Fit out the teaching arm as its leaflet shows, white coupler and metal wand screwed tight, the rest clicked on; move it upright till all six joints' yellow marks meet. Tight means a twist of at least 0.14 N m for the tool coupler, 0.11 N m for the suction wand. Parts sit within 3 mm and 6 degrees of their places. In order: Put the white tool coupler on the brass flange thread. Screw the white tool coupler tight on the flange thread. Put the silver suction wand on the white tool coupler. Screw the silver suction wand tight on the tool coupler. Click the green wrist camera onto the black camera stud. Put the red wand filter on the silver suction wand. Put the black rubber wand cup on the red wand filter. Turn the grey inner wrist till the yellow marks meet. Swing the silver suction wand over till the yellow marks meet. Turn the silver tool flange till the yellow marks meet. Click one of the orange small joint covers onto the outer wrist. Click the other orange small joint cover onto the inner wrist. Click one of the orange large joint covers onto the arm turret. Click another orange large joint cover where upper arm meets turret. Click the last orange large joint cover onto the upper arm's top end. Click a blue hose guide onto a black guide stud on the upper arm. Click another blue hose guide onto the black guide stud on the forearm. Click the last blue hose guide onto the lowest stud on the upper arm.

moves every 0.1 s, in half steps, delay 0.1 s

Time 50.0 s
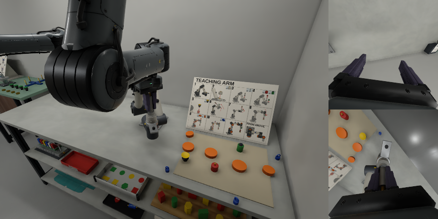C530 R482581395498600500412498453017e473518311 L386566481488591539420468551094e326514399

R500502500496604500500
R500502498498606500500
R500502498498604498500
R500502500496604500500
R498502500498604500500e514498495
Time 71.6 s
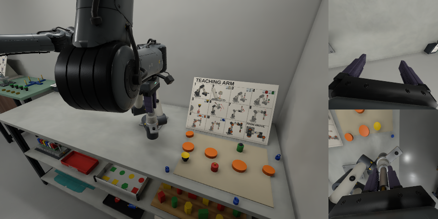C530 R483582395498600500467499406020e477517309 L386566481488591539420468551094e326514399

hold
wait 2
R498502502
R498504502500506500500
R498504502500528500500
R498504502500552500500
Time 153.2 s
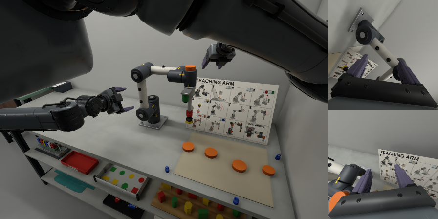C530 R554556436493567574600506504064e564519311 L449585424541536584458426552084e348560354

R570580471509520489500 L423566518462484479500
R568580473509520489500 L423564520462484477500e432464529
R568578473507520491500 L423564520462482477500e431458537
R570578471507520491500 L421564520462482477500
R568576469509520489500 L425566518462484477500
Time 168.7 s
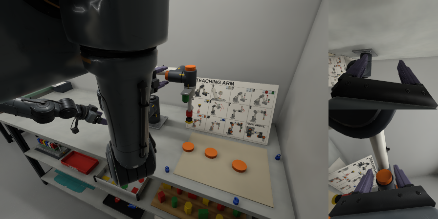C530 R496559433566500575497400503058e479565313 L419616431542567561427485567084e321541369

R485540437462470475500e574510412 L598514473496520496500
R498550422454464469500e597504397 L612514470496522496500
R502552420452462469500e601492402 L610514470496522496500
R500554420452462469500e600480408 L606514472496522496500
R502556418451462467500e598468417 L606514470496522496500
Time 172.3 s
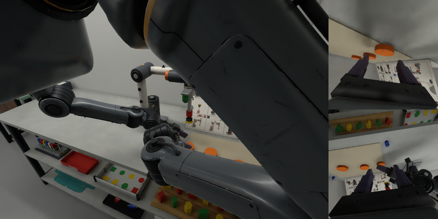C530 R503610362516580558405495532058e543535264 L524637403576564508490500599078e403561381

L512528501
L506516502
hold
hold
L500500498500500500460
L500502500500500500460
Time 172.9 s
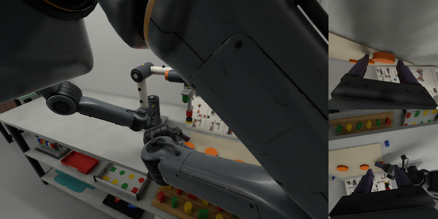C530 R503610362516580558405495532058e543535264 L526641403576564508490500599078e408559381

L500500500500500500460
hold
hold
L500502500498500500460
L500502500500500500460
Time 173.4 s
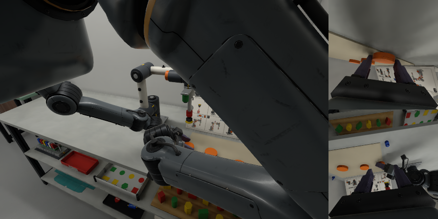C530 R503610362516580558405495532058e543535264 L526641403576564508490500599057e409559381

L500500500500500500490
L500500500500500500490
L500500500500500500490
hold
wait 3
L492478501
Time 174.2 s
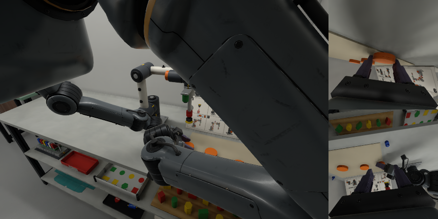C530 R503610362516580558405495532058e543535264 L526641403576564508490500599056e408559381

L480454499502500500500
L456438501
L436430501500500502500e400516509
L416438504500502504500
L404452509498506506500
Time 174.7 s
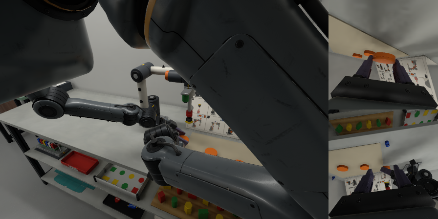C530 R503610362516580558405495532058e543535264 L515626403575565508490499599056e386564383

L400460509499506508500
L401458511499506508500
L401460511499506508500
L399460511499504508500
L399460511499504508500
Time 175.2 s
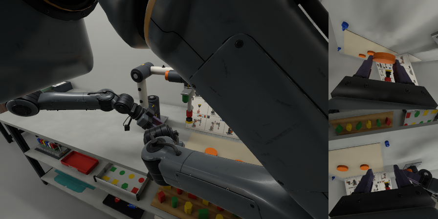C530 R503610362516580558405495532058e543535264 L490616406571570505494499600056e365561386

L398460509499506508500
L401460511499506508500
L401458513499506508500
L405458523498506506500
L413456539498506506500
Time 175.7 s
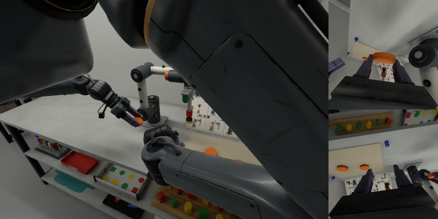C530 R503610362516580558405495532058e543535264 L462604409566575501499499600056e342551391

L430456561500506504500
L452458584502506500500
L475464598502506498500
L492468605502504496500
L502468606504504496500
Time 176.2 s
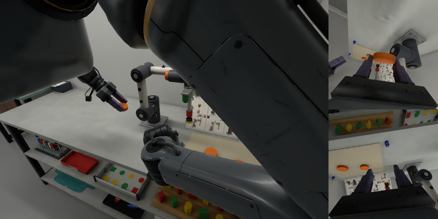C530 R503610362516580558405495532058e543535264 L446592430565576498505498600056e333537404

L502468604504504496500
L502468604504504496500
L508472604504506494500
L529482596502506494500
L554492580499506492500
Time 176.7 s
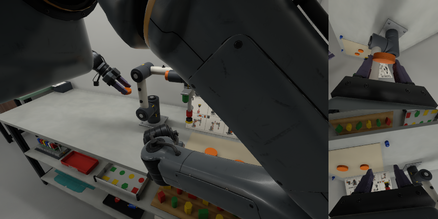C530 R503610362516580558405495532058e543535264 L448584459569573497510495599056e345534417

L582508546497506490500
L597526511495506490500
L601536489493504490500
L595536483493504492500
L567536487498504494500
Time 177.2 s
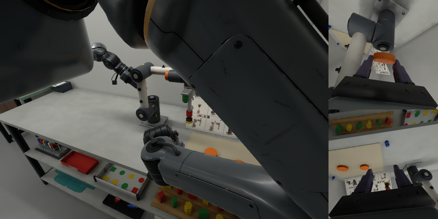C530 R503610362516580558405495532058e543535264 L469588466574567490515498599056e364537423

L538536493
L514528497498500498500
L504516498
L500506500
L498504500
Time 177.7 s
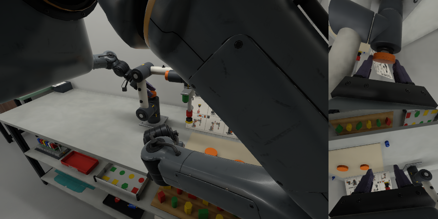C530 R503610362516580558405495532058e543535264 L479596464576564487516500599056e374539423

hold
hold
hold
L500506500
L500510500
L500512500
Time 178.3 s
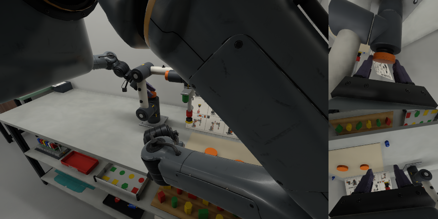C530 R503610362516580558405495532058e543535264 L479597464576564488516500599056e374540423

L500510500
L500510500
L500508500
L500504500
hold
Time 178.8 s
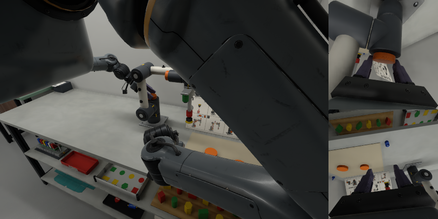C530 R503610362516580558405495532058e543535264 L479599464576564488516500599056e375540422

hold
L500504500
L500510500
L502512500
L502514500
hold
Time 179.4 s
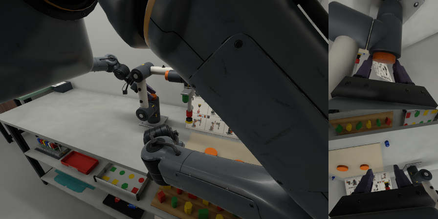C530 R503610362516580558405495532058e543535264 L479600464576564487517500599056e375540422

hold
L500508500
L500504500
L500502500
L500500500
L500498500
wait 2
L500500500502500500515
hold
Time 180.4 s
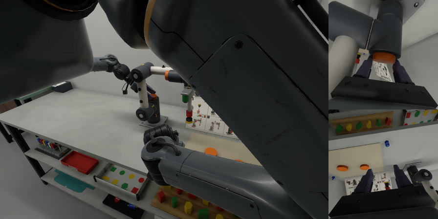C530 R503610362516580558405495532058e543535264 L479600464576564487516500599056e375540422

hold
hold
hold
hold
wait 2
L492484503
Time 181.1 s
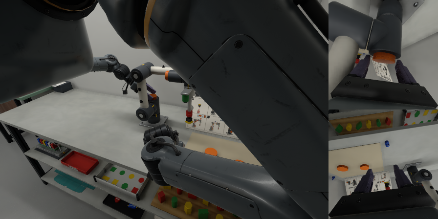C530 R503610362516580558405495532058e543535264 L479600464576564488517499599071e375540422

L480470503
L457470509504500502500
L435478511508502501500
L418484506514504499500
L413492496520506499500
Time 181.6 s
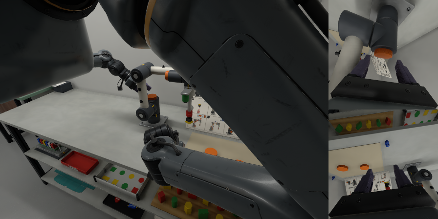C530 R503610362516580558405495532058e543535264 L468593466575565490517495598071e361538421

L415494486524508498500
L420494482524508498500
L437494485520506499500
L457496489514504499500
L479498493508502499500
